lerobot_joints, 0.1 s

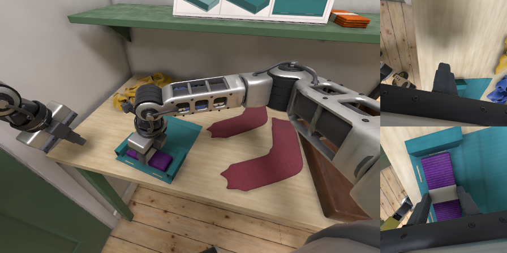R joints 80 21 -92 100 -108 75 34, 433 3 31, 16 17 -97, 73 -69 0, 51. L joints 80 50 -84 99 -98 70 95, 506 187 74, 24 -24 -94, 68 -65 34, 0. Torso joints 354. Base. Head -19 45. Camera 116 -26 430, 68 -23 -70, -32 -95 0
{"right_j1.pos": 79.8, "right_j2.pos": 21.1, "right_j3.pos": -92.1, "right_j4.pos": 100.3, "right_j5.pos": -108.0, "right_j6.pos": 74.8, "right_j7.pos": 34.3, "right_grip.pos": 47, "left_j1.pos": 80.0, "left_j2.pos": 50.5, "left_j3.pos": -83.7, "left_j4.pos": 99.4, "left_j5.pos": -97.9, "left_j6.pos": 70.0, "left_j7.pos": 95.5, "left_grip.pos": 0, "t1.pos": 353.6, "forward.pos": 0.0, "left.pos": 0.0, "turn_left.pos": 0.0, "pan.pos": -18.5, "tilt.pos": 44.6}

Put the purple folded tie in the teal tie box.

{"right_j1.pos": 79.0, "right_j2.pos": 21.0, "right_j3.pos": -92.8, "right_j4.pos": 99.8, "right_j5.pos": -108.7, "right_j6.pos": 74.2, "right_j7.pos": 34.3, "right_grip.pos": 36, "left_j1.pos": 80.1, "left_j2.pos": 50.3, "left_j3.pos": -83.6, "left_j4.pos": 99.1, "left_j5.pos": -97.8, "left_j6.pos": 70.1, "left_j7.pos": 95.3, "left_grip.pos": 0, "t1.pos": 352.7, "forward.pos": 0.1, "left.pos": 0.2, "turn_left.pos": 0.0, "pan.pos": -18.6, "tilt.pos": 44.5}
